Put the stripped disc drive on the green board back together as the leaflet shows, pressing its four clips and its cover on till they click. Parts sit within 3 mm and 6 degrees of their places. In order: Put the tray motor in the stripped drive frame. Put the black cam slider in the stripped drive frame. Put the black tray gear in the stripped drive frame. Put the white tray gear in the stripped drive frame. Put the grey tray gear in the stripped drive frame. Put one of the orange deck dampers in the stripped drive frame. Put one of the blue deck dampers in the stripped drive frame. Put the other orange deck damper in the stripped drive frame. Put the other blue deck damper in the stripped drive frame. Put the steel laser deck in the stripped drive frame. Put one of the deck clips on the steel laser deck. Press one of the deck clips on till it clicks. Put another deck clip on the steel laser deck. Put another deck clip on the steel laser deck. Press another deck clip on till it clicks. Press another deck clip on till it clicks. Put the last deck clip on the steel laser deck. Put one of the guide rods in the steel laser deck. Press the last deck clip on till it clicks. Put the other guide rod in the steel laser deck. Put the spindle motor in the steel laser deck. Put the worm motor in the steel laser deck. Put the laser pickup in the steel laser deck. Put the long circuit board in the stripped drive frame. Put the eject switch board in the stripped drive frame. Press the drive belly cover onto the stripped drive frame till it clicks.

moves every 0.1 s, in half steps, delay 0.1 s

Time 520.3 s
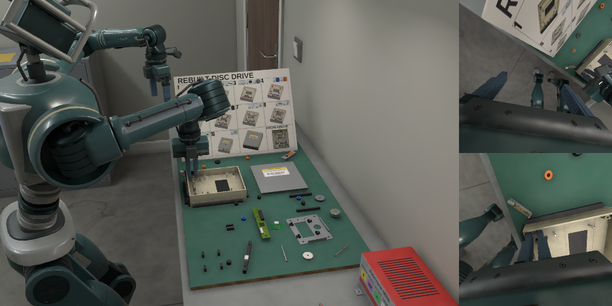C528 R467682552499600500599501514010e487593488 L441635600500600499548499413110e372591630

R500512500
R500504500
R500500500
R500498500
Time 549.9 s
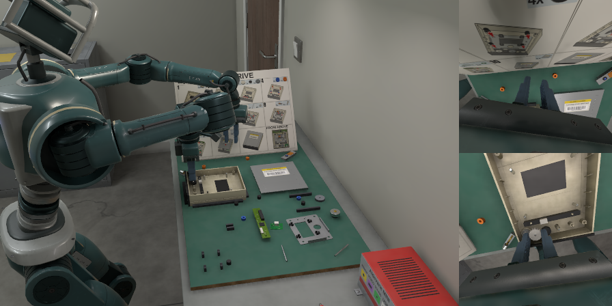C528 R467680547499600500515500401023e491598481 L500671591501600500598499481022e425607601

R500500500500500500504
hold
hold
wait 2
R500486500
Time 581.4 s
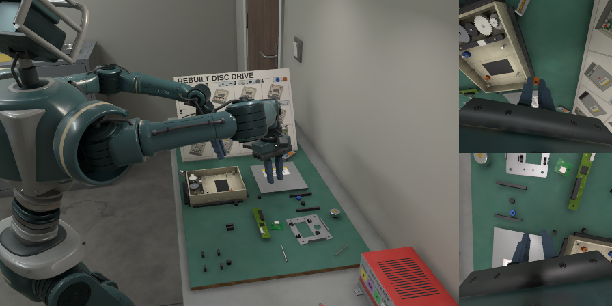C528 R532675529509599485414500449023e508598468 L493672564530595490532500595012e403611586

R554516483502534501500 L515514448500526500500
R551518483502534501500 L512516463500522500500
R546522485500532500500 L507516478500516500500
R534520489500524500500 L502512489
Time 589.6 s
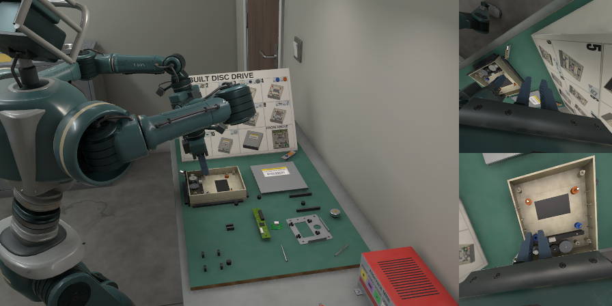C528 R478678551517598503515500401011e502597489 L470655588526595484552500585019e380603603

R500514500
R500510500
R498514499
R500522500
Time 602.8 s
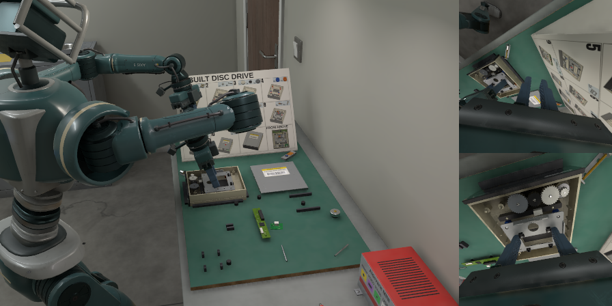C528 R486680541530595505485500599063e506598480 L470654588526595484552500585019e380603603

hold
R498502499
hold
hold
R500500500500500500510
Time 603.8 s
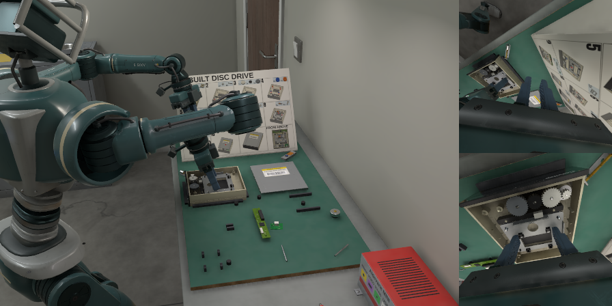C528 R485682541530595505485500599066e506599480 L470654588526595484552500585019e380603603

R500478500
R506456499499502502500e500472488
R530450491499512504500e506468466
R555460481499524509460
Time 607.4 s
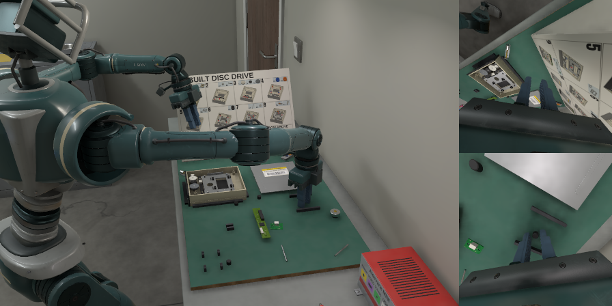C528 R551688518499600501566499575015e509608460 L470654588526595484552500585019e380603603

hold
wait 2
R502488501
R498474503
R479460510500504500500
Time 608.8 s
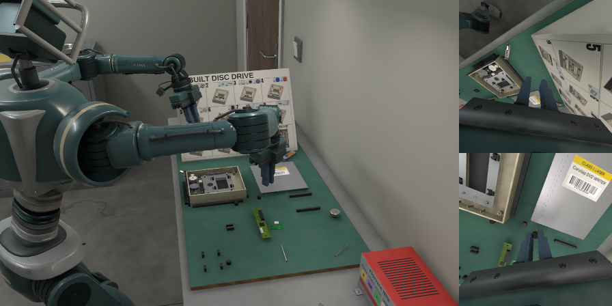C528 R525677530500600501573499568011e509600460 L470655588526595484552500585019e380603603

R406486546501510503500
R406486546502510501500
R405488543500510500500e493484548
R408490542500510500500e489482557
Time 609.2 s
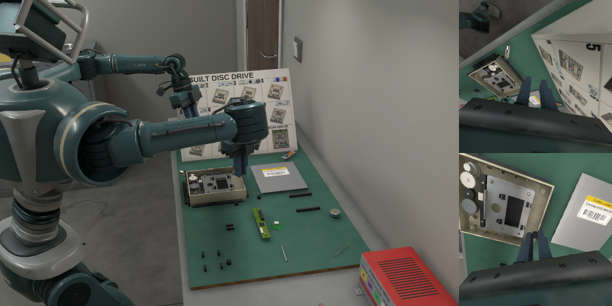C528 R503673540499600501578500562011e508598467 L470654588526595484552500585019e380603603

R414494540500510500500
R432504532500508500500
R452510522
R476510511501502503500
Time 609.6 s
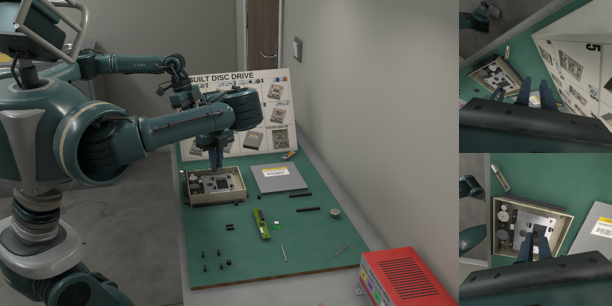C528 R487672547500600500582500557011e506595479 L470654588526595484552500585019e380603603

hold
hold
hold
R500500500 B500500499
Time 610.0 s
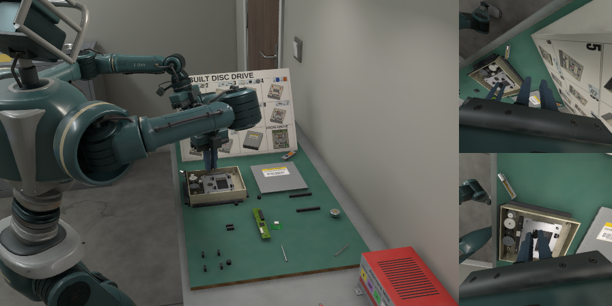C528 R482674549499600501583501556011e505596481 L470654588526595484552500585019e380603603

B500500491
B500500475
B500500458
B500499444
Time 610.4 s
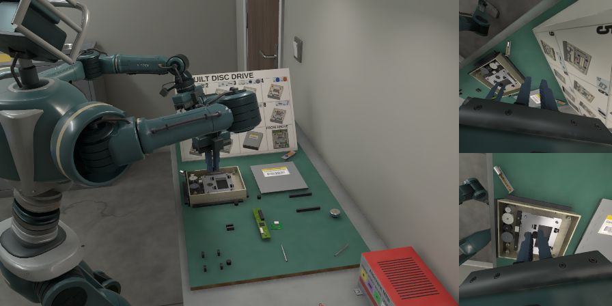C528 R485674544499600500585501552011e505596477 L474654584526595482556500583019e384603603

B500499435
B501499431
B501499434
B500499442
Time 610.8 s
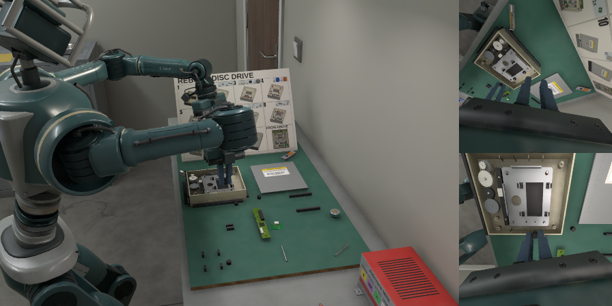C528 R494674523499600501594501535011e502596455 L492654564522595478571500571019e405603601

B500500455
B500500471
L499500502500500500500
hold
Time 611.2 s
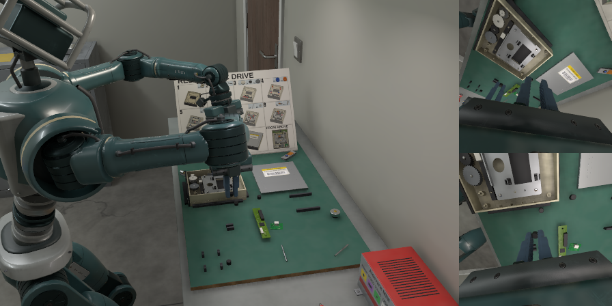C528 R498674510499600501597501524011e496596438 L500654550519595476578500562019e421603596

hold
hold
hold
R487498513500502500500 L514498507500506500503
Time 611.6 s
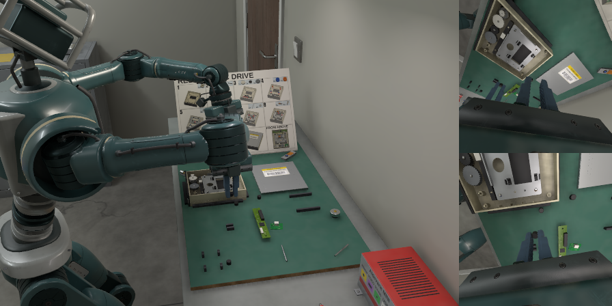C528 R498674510499600501597501524011e496596438 L500654551519595476578500562019e421603596

R471498529500504500500 L531496518500512500500
R454498544500506500500 L546494528500516500500
R446502553500508500500 L551496531500518500500
R441506557500508500500 L546502525500518500500
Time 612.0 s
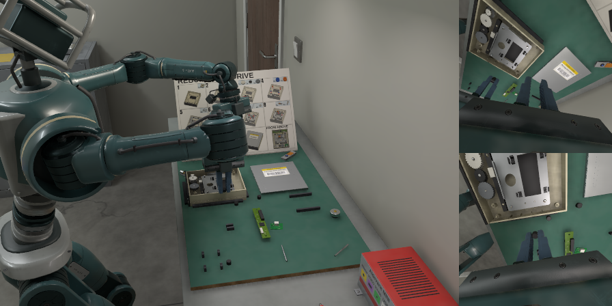C528 R493673515499600501598501521011e497596443 L505654554517595474582500557019e424604592

R445510555500508500500 L533506519500514500500
R457516544500506500500 L517506511
R473520527500504500500 L505502503501502498500
R488514511
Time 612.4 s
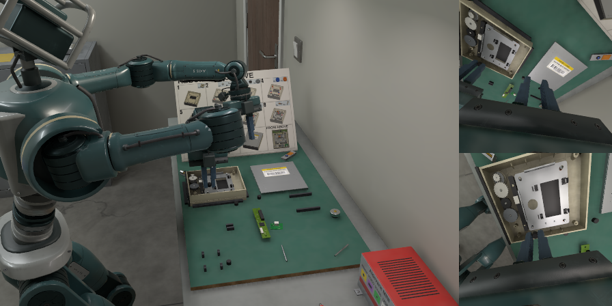C528 R481676527499600500599501516011e495597456 L513654558514595472588501548022e430605584

L500500500
R500500500
hold
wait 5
R500504500500502500500
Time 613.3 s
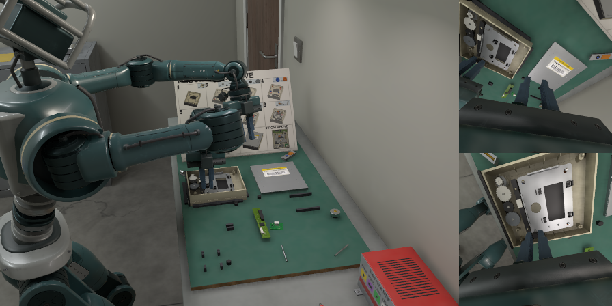C528 R480677528499600500599501515011e495598458 L513654558515595473588500548022e430605584

R500510500
R500516500
R500516500
R500512500
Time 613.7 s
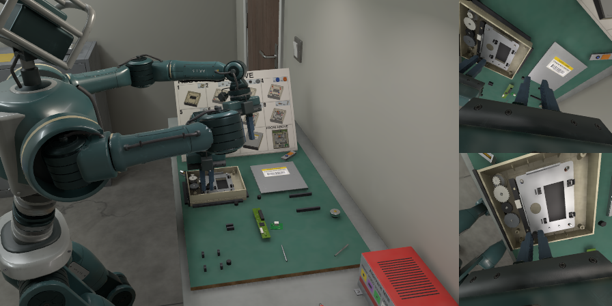C528 R480679528499600500599501514011e495599458 L513654558515595473588500548022e430605584

R501508498
R501512498
R500516500
R500516500e498500506
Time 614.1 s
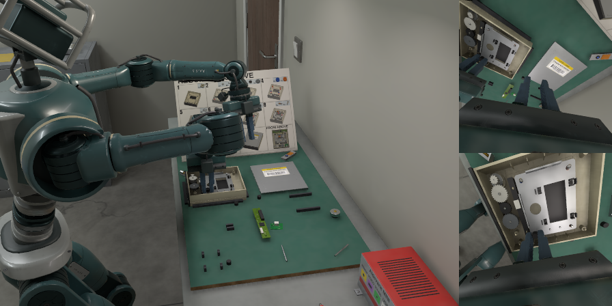C528 R480681527499600500599501515011e495600458 L512654558515595473588500548022e430605584

hold
R500504500
R500500500
R500498500
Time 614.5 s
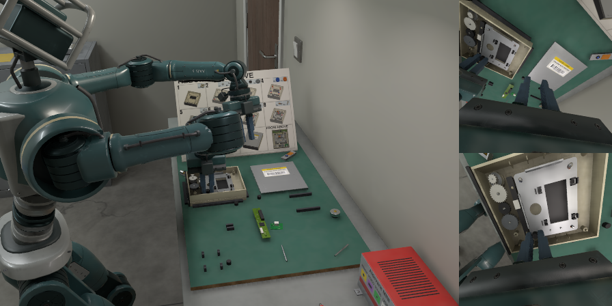C528 R480682527499600500599501515011e495600459 L513654558515595473588500548022e430605584

hold
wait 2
R500500500500500500510
R500500500500500500503
hold
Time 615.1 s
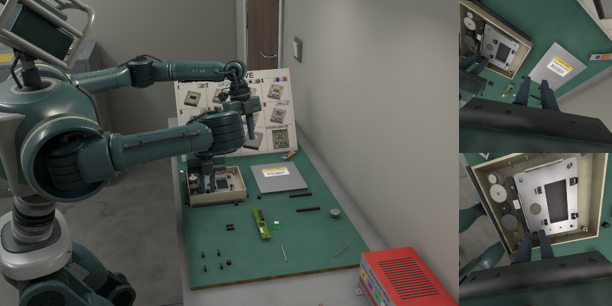C528 R480682527499600500599501514021e495600459 L513654558515595473588500548022e430605584

hold
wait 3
R500486500
R502474501
R502480501
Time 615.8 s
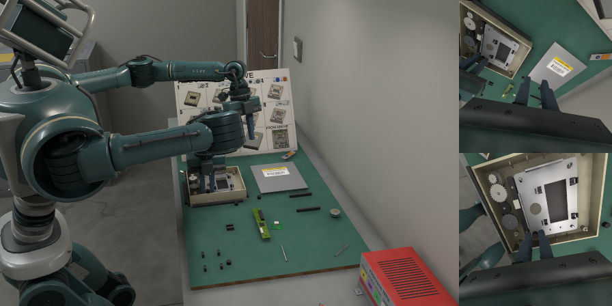C528 R480681527499600500599501514014e495599459 L513654558515595473588500548022e430605584

hold
hold
R500502500500500500486
hold
hold
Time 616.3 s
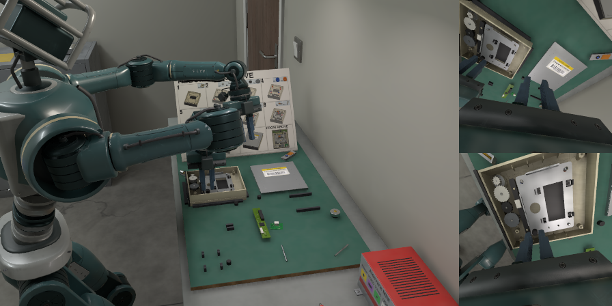C528 R480678527499600500599501515014e495598458 L513654558515595473588500548022e430605584

hold
R498504499
R498512499
R500514500
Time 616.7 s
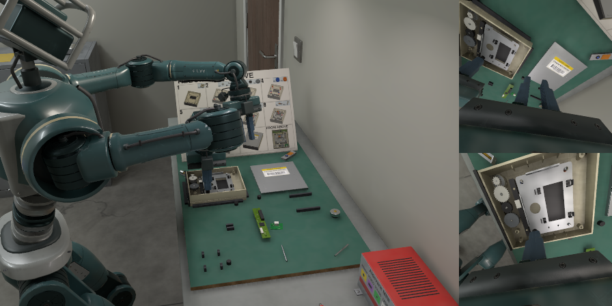C528 R480679527499600500599501515000e495598458 L513654558515595473588500548022e430605584

hold
R500506500
hold
hold
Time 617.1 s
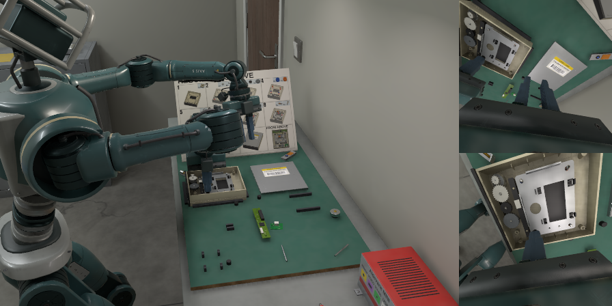C528 R480680527499600500599501515000e495599458 L512654558515595473588500548022e430605584

R500514500
R500524500
R500530500
R500534500
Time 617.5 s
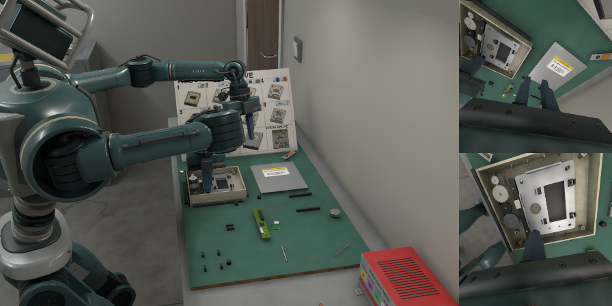C528 R480680527500600501599500514000e495599459 L512654558515595473588500548022e430605584

R500536500
hold
hold
R500522500
R500508500
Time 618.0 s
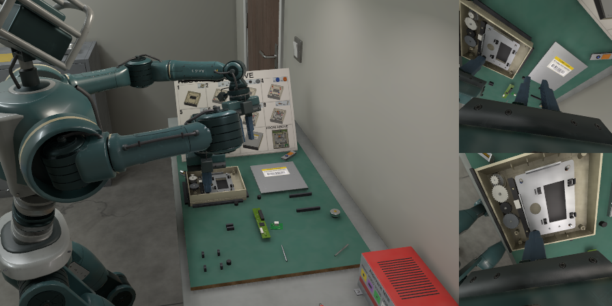C528 R480680527500600501599500514000e495600459 L512654558515595473588500548022e430605584

R500490500
R502472494500502500500
R507460467500514500500
R514462435500526500522 L501500496
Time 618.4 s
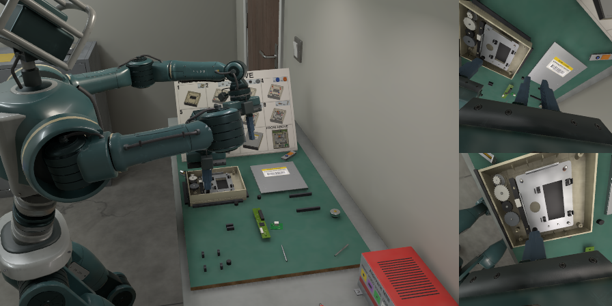C528 R480676526499600500599501513000e495598458 L513654558515595473588500548022e430605584

R520476415500530500500 L505510482
R522492404500532500500 L510522463
R522502400500532500500e495490399 L514536442
R521504399500532500500 L515544426
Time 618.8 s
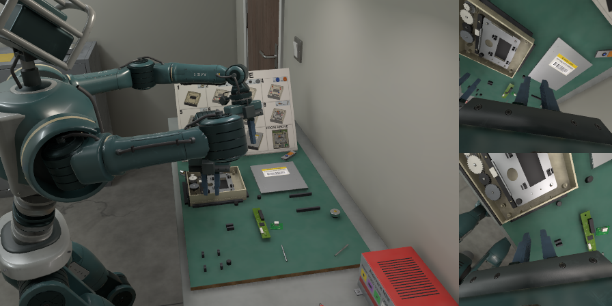C528 R484672508499600501600501491022e496594440 L514657553515595473588500548022e431606582

R520504401500532500500 L517548416
R520504401500532500500 L519550417
R521504402500532500500 L518552418
R522504400497532501500 L515552426498500499500
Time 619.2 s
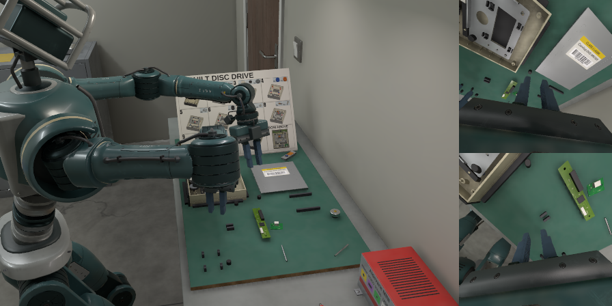C528 R489673488500600502595501468022e492595418 L518667536514595473588500548022e436611572

R522504400497534501500e453512404 L511544447
R521508402500532500500e445516409 L506536468
R517520408500532500500 L504520486
R515530419498530499500 L502508494
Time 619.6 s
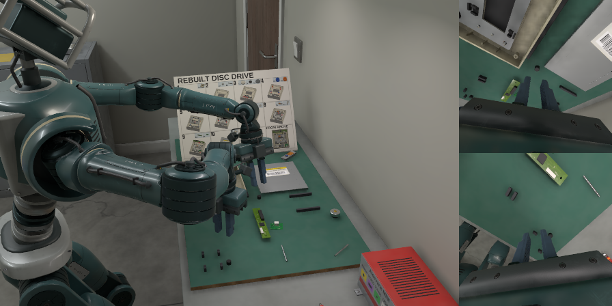C528 R493675467500600502584501447022e482598397 L519676526515595472588501548022e439615562

R512536446498524499500
R507536471500516500500
R502524489499508502500
R502510497
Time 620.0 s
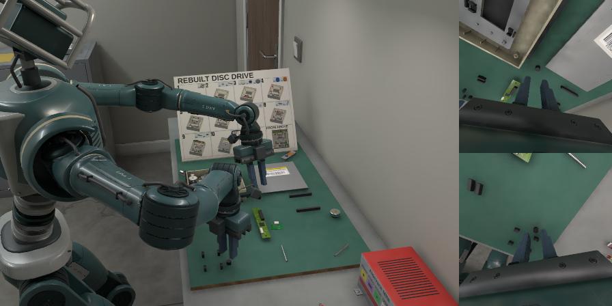C528 R495682457500600502575501434022e475603388 L520676526515595472588500548022e439616561

hold
hold
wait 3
L500516500
L501530498
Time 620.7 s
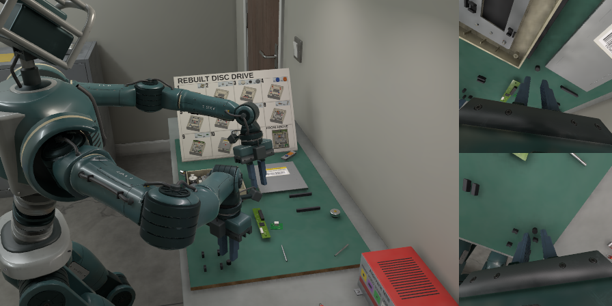C528 R495682457499600501575501434022e475603388 L520676526515595472588500548022e439616561

L501540498
L501538498
L501534498501500498500
L500528500
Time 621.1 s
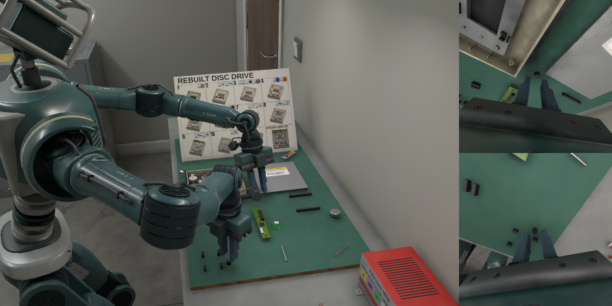C528 R495682457499600501575501434022e475603388 L520683525515595472588500548022e439620558

L500516500
hold
hold
hold
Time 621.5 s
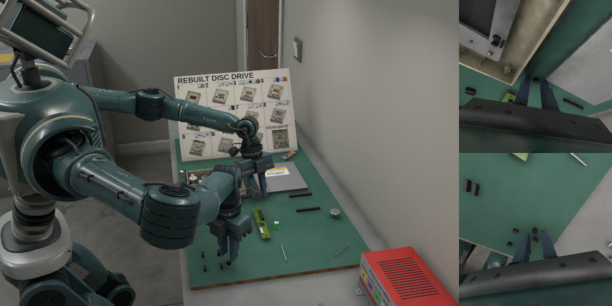C528 R495682457499600501575501434022e475603388 L520687525515595473588500548022e439622557

L500500500500500500485
hold
hold
hold
hold
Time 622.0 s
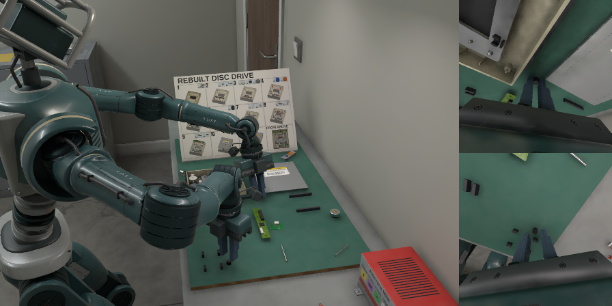C528 R495682457499600501575501434022e475603388 L520687525515595473588500548011e439622557

hold
L500478500500500500504
L498456503500502500500
L482440512500514500500
L461440523499526502500
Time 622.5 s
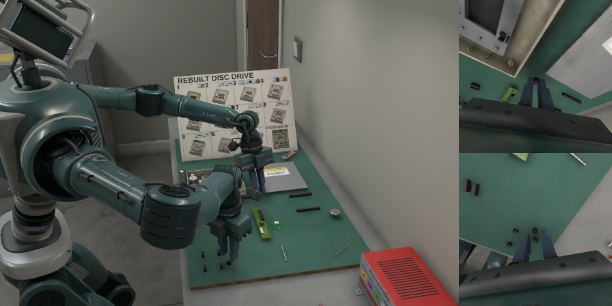C528 R495682457499600501575501434022e475603388 L520681526515595473588499547011e439619559

L439452534499532502500
L424472543500536500500
L413486549500538500500
L411494549499538502500
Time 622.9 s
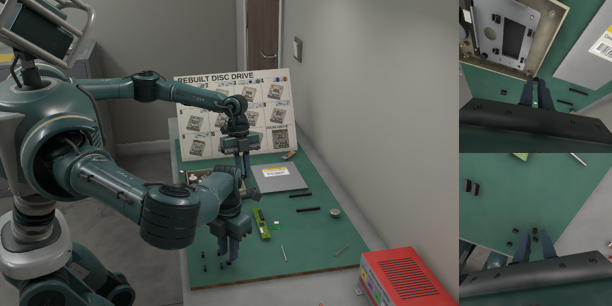C528 R495682457499600501575501434022e475603388 L506673533509595470597499525011e434614577

L411498549499536502500
L412502547499536502500
L414506547501536503500
L421512544501534503500
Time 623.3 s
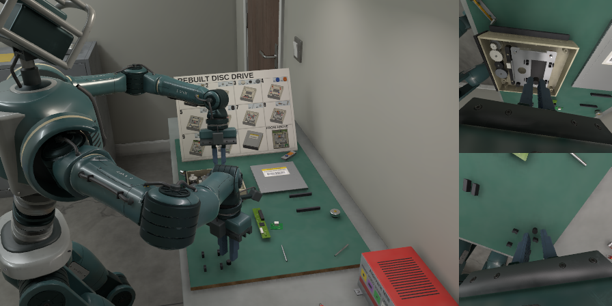C528 R495682457499600501575501434022e475603388 L490672542502595469600498502011e422614594

L441520531499528502500
L464524519499520502500
L485518509
L495506504502504501500
